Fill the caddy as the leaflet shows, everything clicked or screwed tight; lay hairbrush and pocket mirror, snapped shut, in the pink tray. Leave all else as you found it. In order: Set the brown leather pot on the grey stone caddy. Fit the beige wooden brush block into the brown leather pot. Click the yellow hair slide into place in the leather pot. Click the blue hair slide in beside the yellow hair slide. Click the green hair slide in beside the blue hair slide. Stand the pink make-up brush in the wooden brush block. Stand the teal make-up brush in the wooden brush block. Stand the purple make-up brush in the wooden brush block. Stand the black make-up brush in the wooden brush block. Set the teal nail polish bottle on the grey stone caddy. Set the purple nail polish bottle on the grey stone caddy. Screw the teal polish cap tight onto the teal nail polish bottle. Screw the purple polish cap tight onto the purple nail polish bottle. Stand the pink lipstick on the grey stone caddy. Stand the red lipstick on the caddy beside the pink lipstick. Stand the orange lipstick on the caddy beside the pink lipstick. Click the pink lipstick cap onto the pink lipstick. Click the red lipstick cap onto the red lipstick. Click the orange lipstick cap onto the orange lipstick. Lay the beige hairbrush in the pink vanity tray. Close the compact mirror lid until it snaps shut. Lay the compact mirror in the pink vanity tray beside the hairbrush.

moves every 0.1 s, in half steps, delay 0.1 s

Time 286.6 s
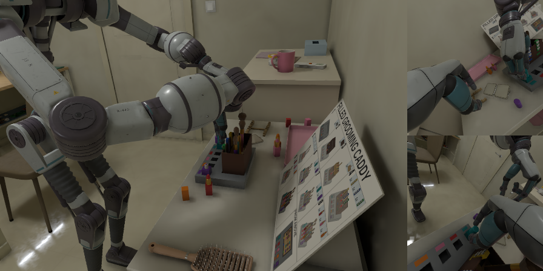C526 R507613477495600502473497596012t522535653i523582655m509554592e429561392 L518596522520597490414522546018t521469653i523416654m509446593e436545645

R498498501498468501500
R500498500498486501500
hold
R500500500498498501500
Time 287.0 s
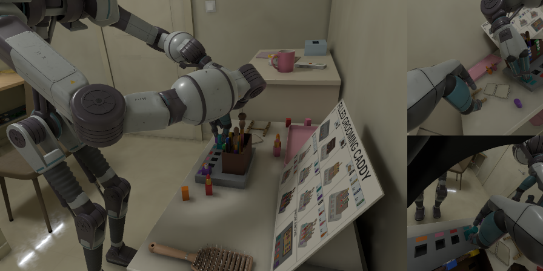C526 R507613478494600500447497585013t522535653i523582655m508554593e436558398 L518596522520597489414522546018t521469653i523416654m509446593e436545645

hold
R500500500
R499500498500500497500t500501500i500498500
R499498498501500492500t500504500i500496500
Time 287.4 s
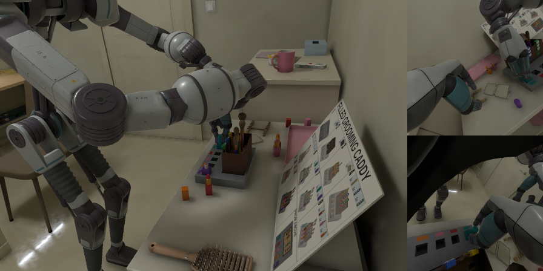C526 R507613478493600499446497584013t522535653i523582655m508554593e437557398 L518596522520597489414522546018t521469653i523416654m509446593e436545645

R497498497501502489500i500496500
R497498497501502492500t499503500i500496500
Rt500503500i501496500
Rt500503500i500498500
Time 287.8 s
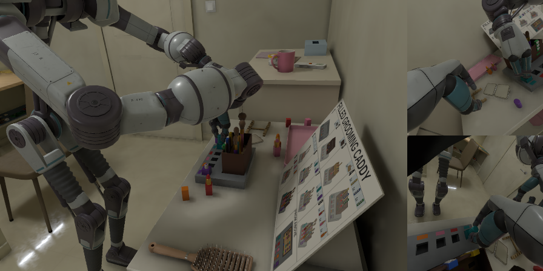C526 R507613477499600500447500585007t521538653i523578655m508554593e435558395 L518596521520597489414522546018t521469653i523416654m509446593e436545645

Ri500497499m500500499
Rt501506498i501493498m501500497
Rt501510497i502489497m501499496
Rm500500496
